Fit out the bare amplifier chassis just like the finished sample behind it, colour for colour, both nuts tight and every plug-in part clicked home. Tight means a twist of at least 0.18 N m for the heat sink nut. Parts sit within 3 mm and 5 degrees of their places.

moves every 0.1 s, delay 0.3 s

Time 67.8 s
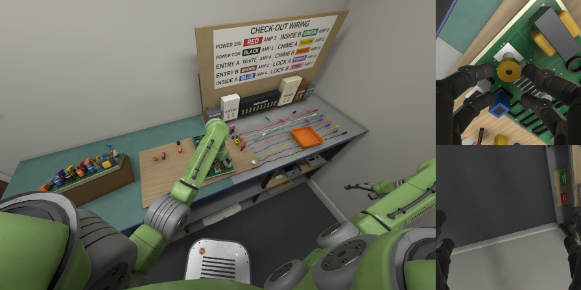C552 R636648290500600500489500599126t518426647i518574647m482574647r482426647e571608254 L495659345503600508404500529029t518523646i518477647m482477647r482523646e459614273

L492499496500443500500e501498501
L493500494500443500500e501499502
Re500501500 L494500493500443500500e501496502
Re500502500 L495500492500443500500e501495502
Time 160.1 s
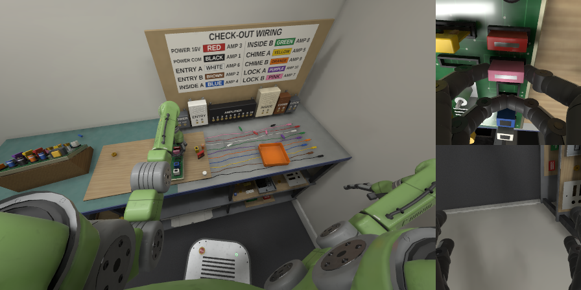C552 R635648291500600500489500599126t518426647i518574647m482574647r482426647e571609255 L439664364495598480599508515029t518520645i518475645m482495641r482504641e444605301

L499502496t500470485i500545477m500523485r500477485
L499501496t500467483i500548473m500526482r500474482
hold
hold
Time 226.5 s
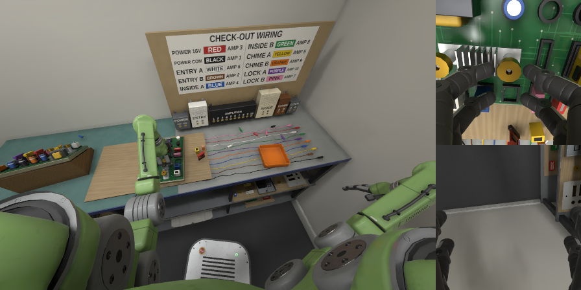C552 R636651290500600500489500599126t518426647i518574647m482574647r482426647e572612254 L430663353509600502481500598027t518522646i518479647m482479647r482521646e439621279

Lt500484491i500526486m500521488r500480488
Lt500479490i500530484m500524486r500476486
Lm500517490r500483491
Lt501478490i500531485m500518490r500482491
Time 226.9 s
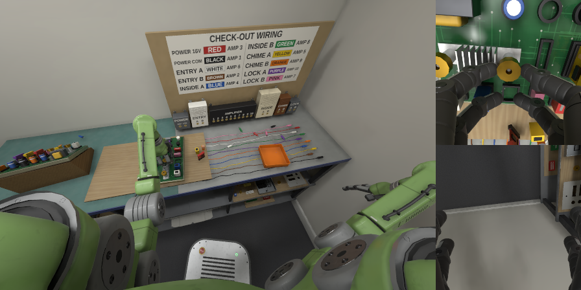C552 R636651290500600500489500599126t518426647i518574647m482574647r482426647e572612254 L430663353509600502481500598020t518519646i518482646m482491644r482510643e439622279

Lm500518491
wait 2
L499499499500501500500
L499499499500503500500
L499499498500505500500
L499499498500506500500
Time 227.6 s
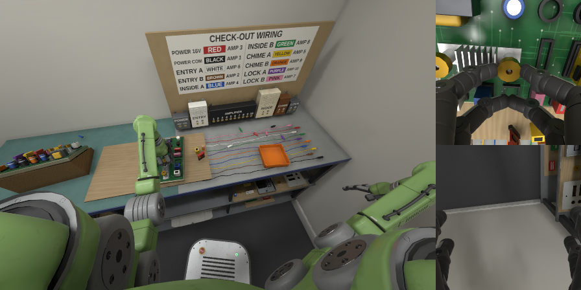C552 R636651290500600500489500599126t518426647i518574647m482574647r482426647e572612254 L430663353509600502482500598019t518518645i518483646m482495642r482506641e439622279

L499499498500506500500
L499499498500507500500
L499499498501507500500
L499499498501506500500
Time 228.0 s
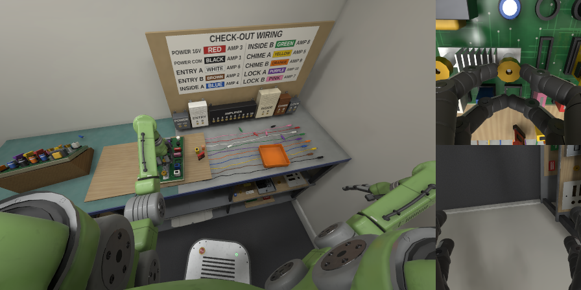C552 R636651290500600500489500599126t518426647i518574647m482574647r482426647e572612254 L430663352509600501490500599018t519517645i518483646m482495642r482506641e439622279

L499499498500507500500
L499499498500507500500
L499499498500506500500
L499499498500505500500
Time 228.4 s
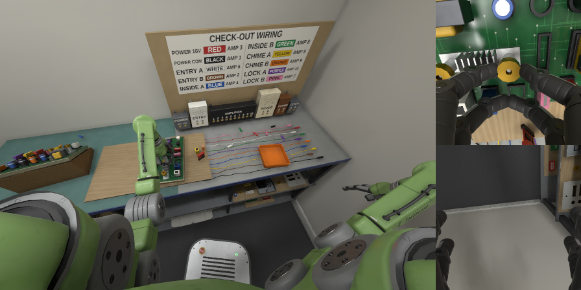C552 R636651290500600500489500599126t518426647i518574647m482574647r482426647e572612254 L430663352509600500500500600018t519517645i518483646m482495642r482506641e439622279

L500499498500504500500
hold
L500499499500502500500
L499499499500503501500
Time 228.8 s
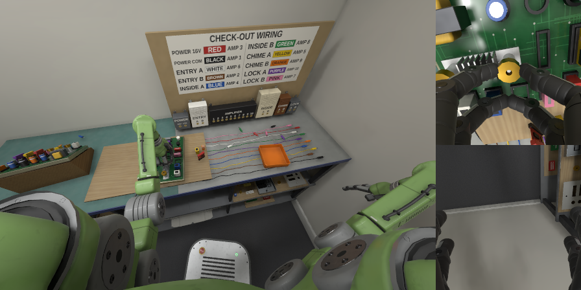C552 R636651290500600500489500599126t518426647i518574647m482574647r482426647e572612254 L430663351509600499508500600017t519517645i518484646m482495642r482506641e439622279

L500499499500503501500
L500499499500503500500
L500500499500500500500t499479491i501530485
Li502530485
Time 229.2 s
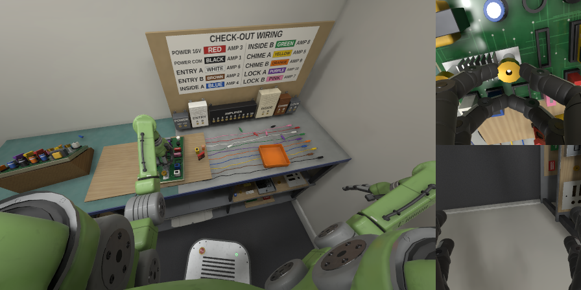C552 R636651290500600500489500599126t518426647i518574647m482574647r482426647e572612254 L430663351509600499512500599017t519517645i518484646m482495642r482506641e439622279

Li502530485
Li502530485
Li502530485
L499499499t499480491i502529486m500517490r500483491
